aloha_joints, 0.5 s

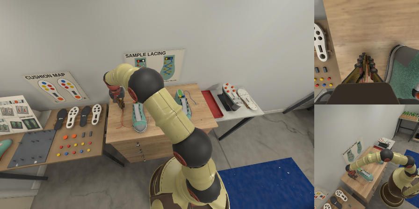R joints -33 30 24 72 0 54 33, 601 373 981, -1 -1 -100, -1 -100 1, 2. Torso joints 252. Camera 48 192 1732, 57 -10 -82, -16 -99 1
[-0.571, 0.530, 0.414, 1.259, 0.002, 0.943, 0.577, 0.01, 0.252]

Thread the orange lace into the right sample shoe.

[-0.562, 0.550, 0.412, 1.241, 0.002, 0.932, 0.568, 0.13, 0.252]
